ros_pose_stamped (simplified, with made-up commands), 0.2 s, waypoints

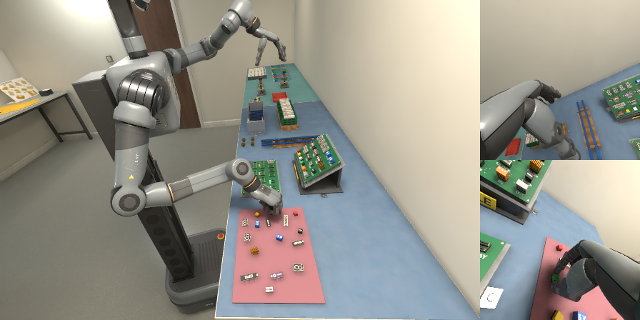R 388 -326 877, 0 0 -100, 82 -58 0, 4, tips 17 32 123, 25 61 125, 6 44 75, -13 40 67. L 551 95 1322, 0 0 -100, -100 0 0, 96, tips 17 13 122, 29 -106 123, 6 -107 125, -18 -107 121. Base. Camera 221 -877 1509, 11 82 -56, 97 -22 -12
right_pose: {position: {x: 0.3884, y: -0.3263, z: 0.8766}, orientation: {x: 0.888, y: 0.460, z: 0.002, w: 0.000}}
right_gripper: {position: 0.0038}
right_thumb: {thumb_x: 0.0170, thumb_y: 0.0322, thumb_z: 0.1232}
right_index: {index_x: 0.0248, index_y: 0.0612, index_z: 0.1249}
right_middle: {middle_x: 0.0056, middle_y: 0.0437, middle_z: 0.0749}
right_ring: {ring_x: -0.0131, ring_y: 0.0403, ring_z: 0.0665}
left_pose: {position: {x: 0.5512, y: 0.0951, z: 1.3225}, orientation: {x: 0.707, y: -0.707, z: 0.000, w: 0.000}}
left_gripper: {position: 0.0960}
left_thumb: {thumb_x: 0.0169, thumb_y: 0.0127, thumb_z: 0.1220}
left_index: {index_x: 0.0291, index_y: -0.1060, index_z: 0.1235}
left_middle: {middle_x: 0.0056, middle_y: -0.1069, middle_z: 0.1246}
left_ring: {ring_x: -0.0180, ring_y: -0.1070, ring_z: 0.1210}
base: {forward: 0.0000, left: 0.0000, turn_left: 0.000}

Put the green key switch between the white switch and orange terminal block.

right_pose: {position: {x: 0.3883, y: -0.3263, z: 0.8743}, orientation: {x: 0.888, y: 0.460, z: 0.002, w: 0.000}}
right_gripper: {position: 0.0000}
right_thumb: {thumb_x: 0.0170, thumb_y: 0.0344, thumb_z: 0.1234}
right_index: {index_x: 0.0248, index_y: 0.0562, index_z: 0.1249}
right_middle: {middle_x: 0.0056, middle_y: 0.0435, middle_z: 0.0743}
right_ring: {ring_x: -0.0133, ring_y: 0.0402, ring_z: 0.0666}
left_pose: {position: {x: 0.5513, y: 0.0947, z: 1.3224}, orientation: {x: 0.707, y: -0.707, z: 0.000, w: 0.000}}
